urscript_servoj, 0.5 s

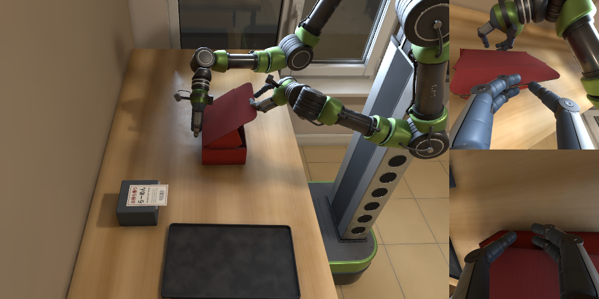R joints -13 19 79 53 -79 101, 594 26 77, 11 27 -96, 0 -96 -28, 24, tips 0 -21 146, 12 20 146, -12 20 147. L joints -11 -28 135 66 -70 67, 393 15 204, 64 -47 -61, -34 -88 33, 12, tips 0 16 145, 12 -14 147, -12 -14 147. Torso joints 659. Base. Camera 568 947 928, -6 -69 -72, -100 5 3
servoj([-0.2352, 0.3328, 1.3852, 0.9270, -1.3781, 1.7615]) # right
rq_move(207) # right
set_thumb([0.000, -0.021, 0.146]) # right
set_index([0.012, 0.020, 0.146]) # right
set_middle([-0.012, 0.020, 0.147]) # right
servoj([-0.1940, -0.4804, 2.3575, 1.1560, -1.2216, 1.1694]) # left
rq_move(230) # left
set_thumb([0.000, 0.016, 0.145]) # left
set_index([0.012, -0.014, 0.147]) # left
set_middle([-0.012, -0.014, 0.147]) # left
set_torso([0.659])
set_base([0.000, 0.000, 0.0000])

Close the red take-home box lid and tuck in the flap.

servoj([-0.2348, 0.3336, 1.3837, 0.9315, -1.3832, 1.7609]) # right
rq_move(206) # right
set_thumb([0.000, -0.020, 0.146]) # right
set_middle([-0.012, 0.021, 0.147]) # right
servoj([-0.1951, -0.4898, 2.2603, 1.1897, -1.1756, 1.0681]) # left
rq_move(233) # left
set_thumb([0.000, 0.013, 0.145]) # left
set_index([0.012, -0.015, 0.147]) # left
set_base([0.000, 0.000, -0.0003])
